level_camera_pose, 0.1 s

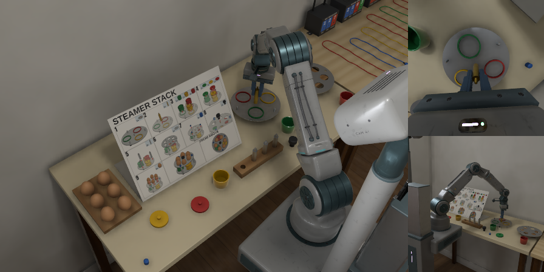R 204 1117 1214, 0 100 0, -96 0 29, 15. Base. Camera 1187, 0 75 66, 100 0 0
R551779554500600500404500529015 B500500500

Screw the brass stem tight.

R551780553500600500436500577000
